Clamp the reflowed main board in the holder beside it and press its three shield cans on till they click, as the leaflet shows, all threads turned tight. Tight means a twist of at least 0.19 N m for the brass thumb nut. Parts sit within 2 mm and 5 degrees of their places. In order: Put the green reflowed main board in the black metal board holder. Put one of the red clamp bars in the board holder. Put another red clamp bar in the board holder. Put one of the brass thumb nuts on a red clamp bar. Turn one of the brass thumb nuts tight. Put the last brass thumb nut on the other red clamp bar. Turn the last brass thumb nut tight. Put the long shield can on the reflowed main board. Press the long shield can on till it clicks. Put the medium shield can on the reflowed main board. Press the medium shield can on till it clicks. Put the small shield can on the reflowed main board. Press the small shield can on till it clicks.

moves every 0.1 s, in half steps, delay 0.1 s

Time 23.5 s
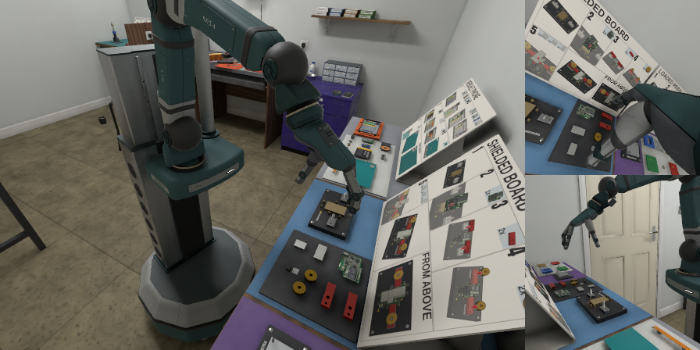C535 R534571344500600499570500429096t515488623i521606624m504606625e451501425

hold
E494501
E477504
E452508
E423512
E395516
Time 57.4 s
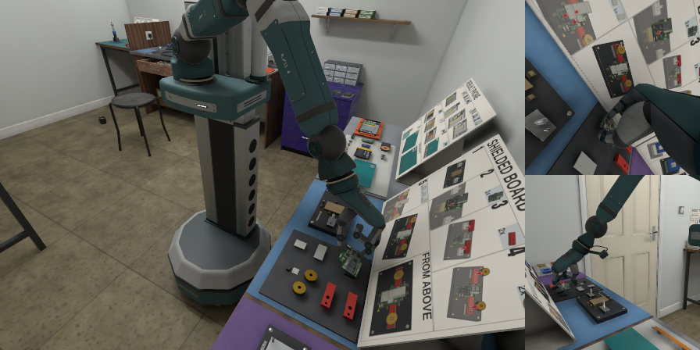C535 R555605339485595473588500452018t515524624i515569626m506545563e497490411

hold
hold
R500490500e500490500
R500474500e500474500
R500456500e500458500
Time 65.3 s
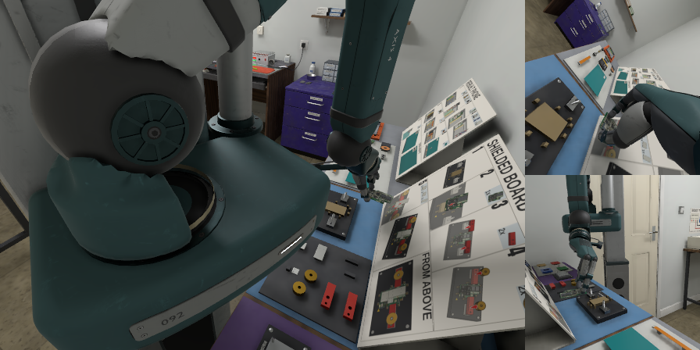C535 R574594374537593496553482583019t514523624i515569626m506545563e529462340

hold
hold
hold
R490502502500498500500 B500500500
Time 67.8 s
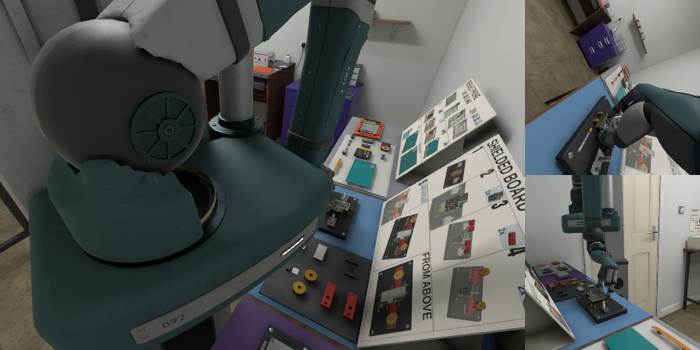C535 R549606378540592502535482592019t514523624i515569626m506545563e527474354

R497506501
R497504501
hold
R499502502
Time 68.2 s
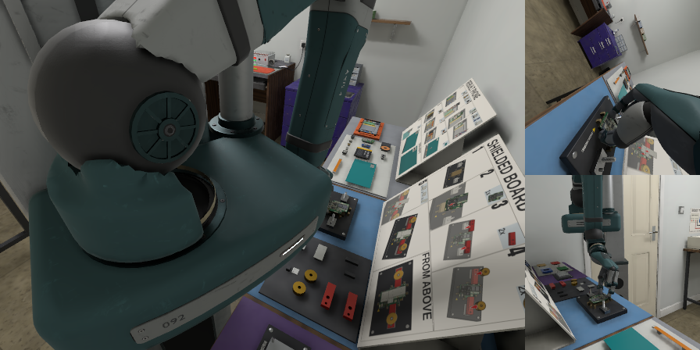C535 R549607378540592502534483592019t514523624i515569626m506545563e527474354

hold
hold
hold
hold
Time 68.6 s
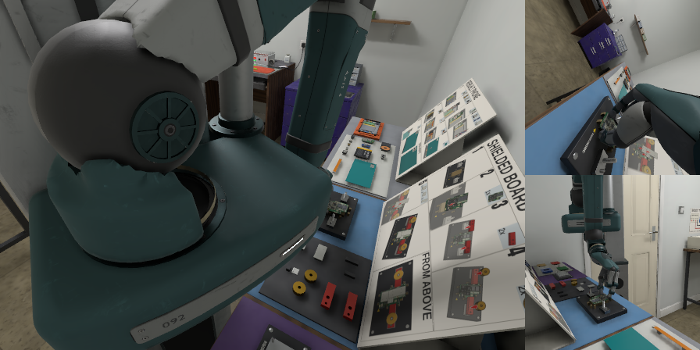C535 R549607378540592502534483592019t514523624i515569626m506545563e527475355

R503500499499502502500t502507499
hold
hold
R500500500
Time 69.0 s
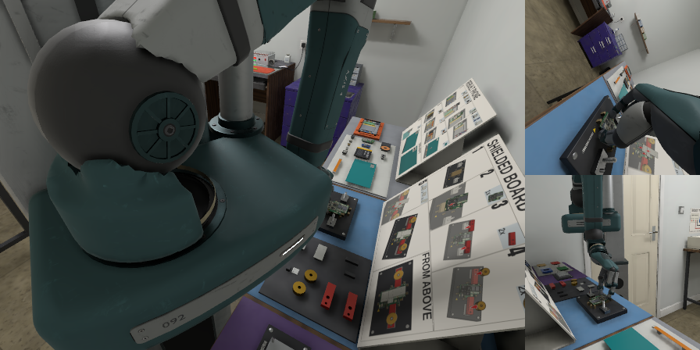C535 R549608378539592502535484592019t516523624i515569626m506545563e527474354

hold
R500502500
hold
R500500500
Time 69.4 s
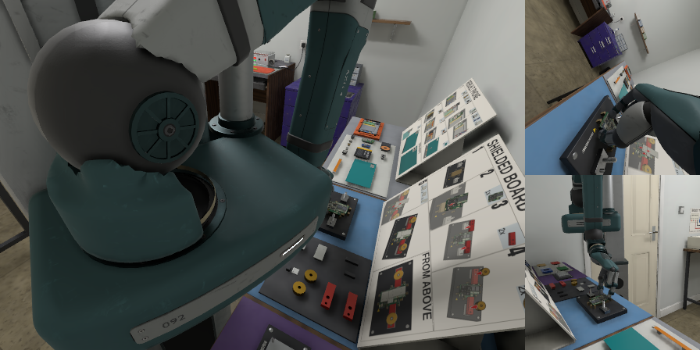C535 R549608378539592502535483592019t516523624i515569625m506545563e527475354

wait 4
Rt499507499
Rt499506499i501493498
Rt500502500i501497500
Rt500499500i500501500
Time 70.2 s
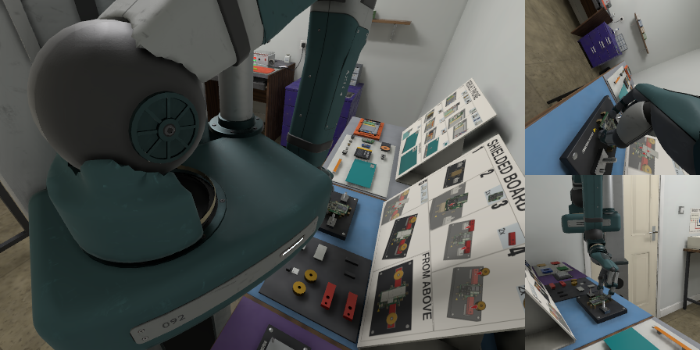C535 R549608378539592502535483592019t515523624i515569625m506545563e527475354

Rt501497500i500503500
Rt501495500i500505500
Rt500490500i500512500m500499504
Rt499493500i500511500m500500506
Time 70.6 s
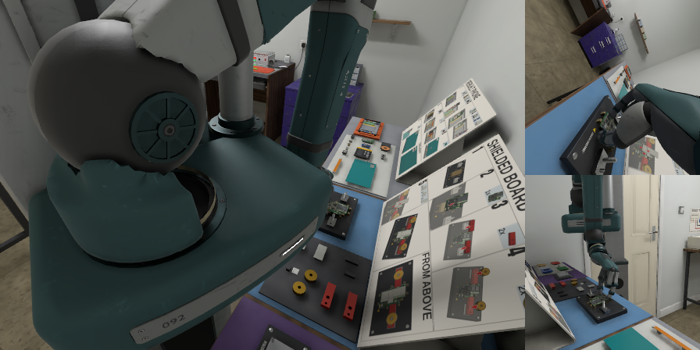C535 R549608378539592502535483592023t516520624i515572625m506545563e527475354

Rt499494500i500506500m500500507
Rm500500506
Rt500497500i500499500m500499505
hold
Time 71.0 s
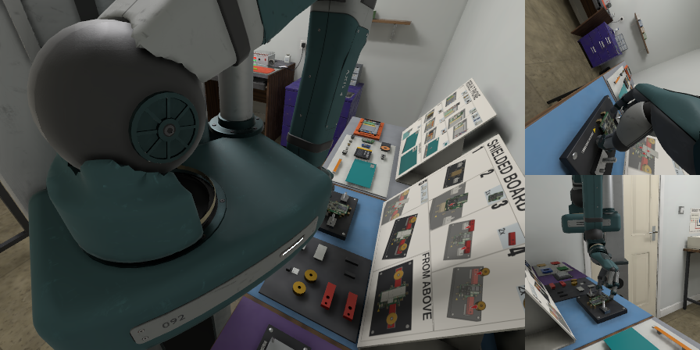C535 R549608378539592502535484592034t515514624i515581626m506544570e527474354

Rm500500502
hold
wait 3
R498492499t501499500
R498482499
